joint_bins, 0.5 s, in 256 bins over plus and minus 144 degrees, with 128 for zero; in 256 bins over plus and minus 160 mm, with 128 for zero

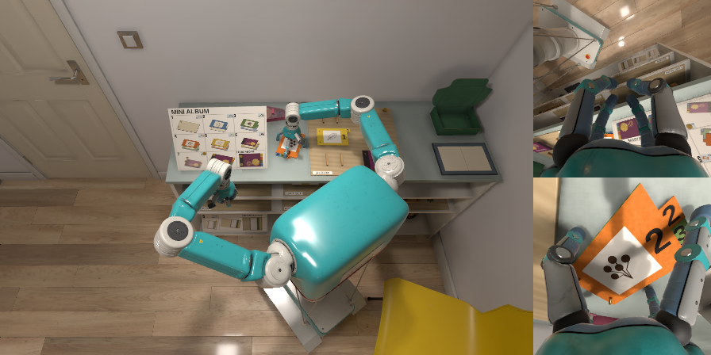R joints 79 47 -80 83 88 -79 17, 528 -218 15, 0 -1 -100, 82 57 -1, 119, tips 0 -66 123, 94 0 110, 0 66 123, -96 0 109. L joints -64 147 77 115 -66 74 137, 376 233 162, -1 0 -100, 25 97 0, 22, tips 0 18 123, 18 0 123, 0 -18 123, -18 0 123. Torso joints 378. Base. Camera -200 444 1327, 42 -29 -86, -59 -81 -1

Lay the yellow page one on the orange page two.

129 130 129 130 129 126 125 236 128 129 128 129 128 127 128 127 128 128 128 128 128 128 128 128 128 128 128 44 128 128 128 128 128 128 128 128 128 128 128 128 128 128 128 128
